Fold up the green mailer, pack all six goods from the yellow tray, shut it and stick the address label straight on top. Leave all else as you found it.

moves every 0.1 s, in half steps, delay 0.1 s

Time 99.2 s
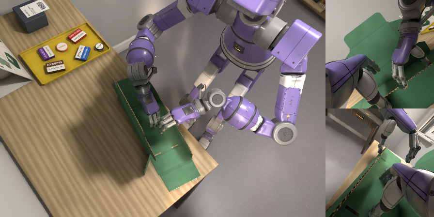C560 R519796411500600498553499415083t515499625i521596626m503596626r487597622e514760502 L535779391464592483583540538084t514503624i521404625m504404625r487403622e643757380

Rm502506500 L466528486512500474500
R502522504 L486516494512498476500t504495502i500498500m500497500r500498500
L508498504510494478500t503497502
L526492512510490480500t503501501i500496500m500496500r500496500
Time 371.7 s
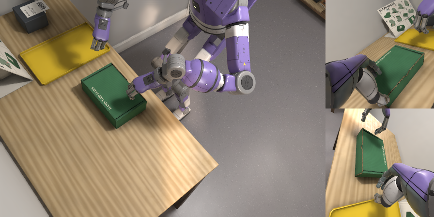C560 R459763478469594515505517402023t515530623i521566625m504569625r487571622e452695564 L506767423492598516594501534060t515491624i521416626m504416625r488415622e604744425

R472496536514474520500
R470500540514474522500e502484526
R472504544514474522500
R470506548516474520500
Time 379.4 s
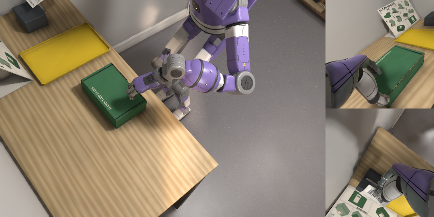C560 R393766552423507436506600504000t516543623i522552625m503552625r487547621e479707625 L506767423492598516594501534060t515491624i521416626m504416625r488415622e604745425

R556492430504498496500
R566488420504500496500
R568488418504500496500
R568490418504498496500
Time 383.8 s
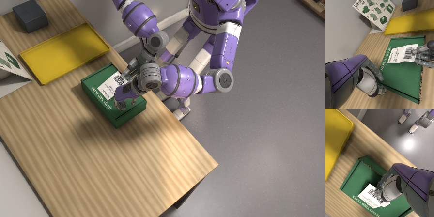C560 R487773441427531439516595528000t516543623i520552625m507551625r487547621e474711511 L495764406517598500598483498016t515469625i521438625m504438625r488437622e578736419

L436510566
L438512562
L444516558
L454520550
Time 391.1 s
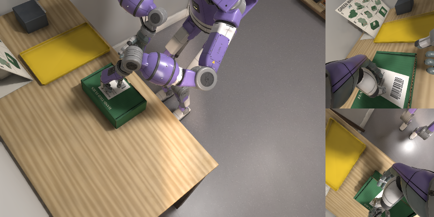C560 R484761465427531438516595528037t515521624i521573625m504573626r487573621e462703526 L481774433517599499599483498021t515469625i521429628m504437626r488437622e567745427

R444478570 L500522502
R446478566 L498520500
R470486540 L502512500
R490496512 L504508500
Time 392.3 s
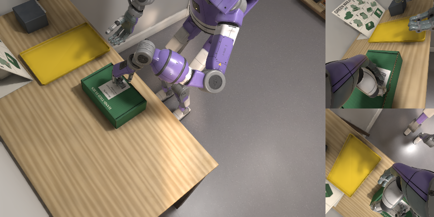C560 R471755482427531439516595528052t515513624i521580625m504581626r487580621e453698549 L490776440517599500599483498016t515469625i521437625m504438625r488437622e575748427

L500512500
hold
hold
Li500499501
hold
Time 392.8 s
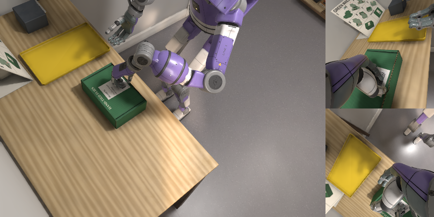C560 R471755482427531439516595528052t515513624i521580625m504581626r487580621e453698549 L490778440516599500599484498015t515469625i521439625m504439625r488437622e575748427

hold
Rt500495500i500505500m500505500r500506500 L506488496i500498501
Rt500489500i500511500m500510500r500511500 L514466490t500502500i500495501m500496501r500498500
Rt500485500i500515500m500515500r500515500 L526446474t500508500i500491500m500492500r500492500
Rt500483500i500517500m500517500r500516500 L542440462t500513500i500487500m500487500r500490500
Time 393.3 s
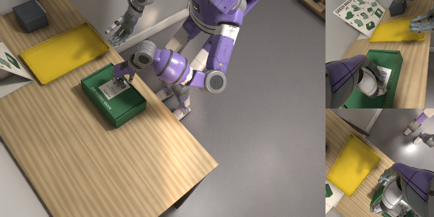C560 R471755482427531439516595528067t515506625i521588626m504588626r487588621e453698549 L492773439517599500599483498019t515470625i521436626m504436626r488436622e576747426

Rt500484499m500516500r500513500 L554440450t500517500i500484500m500484500r500484500
Ri500508498 L562446440t500518500i500483500m500483500r500487500
Ri500504499r500506500 L566456434t500518500i500483500m500482500r500484500
L570464430t500518500i500483500m500482500r500482500
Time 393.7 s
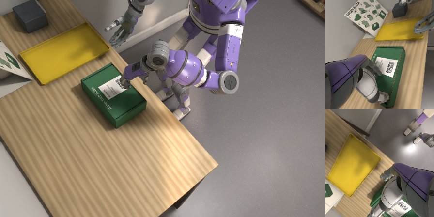C560 R471755482427531439516595528096t515489623i521602625m504605626r487603622e453698549 L504760427517599500599483498058t515489625i521416626m504417626r488419622e585740421

L570468428t500518499i500483499m500482500r500482499
L570470426t500515498i500487498m500486499r500485499
L570470426i500492498
L564472432i500497499m500496500r500494500
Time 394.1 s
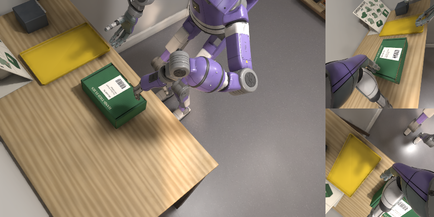C560 R471755482427531439516595528096t515488623i521604625m504606626r487607622e453698549 L520753411517599500599483498096t515510624i521396625m504396625r488398622e600733418

L540482458r500496500
hold
hold
hold
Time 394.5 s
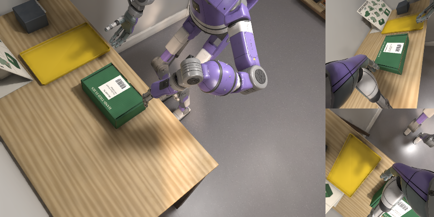C560 R471755482427531439516595528096t515488623i521604625m504606626r487607622e453698549 L527750404517599500599483498096t515512623i521394624m504393626r488393621e608728418

hold
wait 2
R500498500
hold
hold
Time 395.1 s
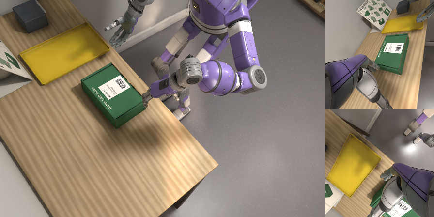C560 R471755482427531439516595528096t515488623i521604625m504606626r487607622e453698549 L527750404517598500598483498096t515513623i521394624m504393626r488393621e607728417

hold
hold
hold
hold
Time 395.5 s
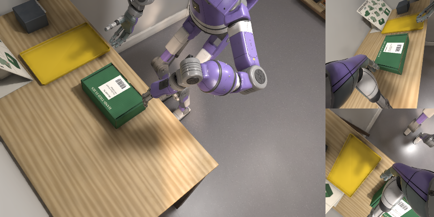C560 R471755482427531439516595528096t515488623i521604625m504606626r487607622e453698549 L527750404517598500598483498096t515513623i521394624m504393626r488393621e607728417

hold
hold
hold
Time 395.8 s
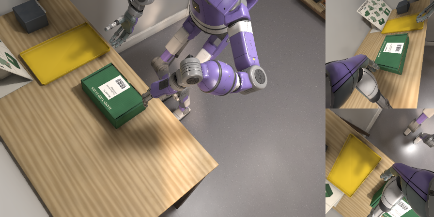C560 R471755482427531439516595528096t515488623i521604625m504606626r487607622e453698549 L527750404517598500598483498096t515513623i521394624m504393626r488393621e607728417

hold
hold
hold
hold
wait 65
done
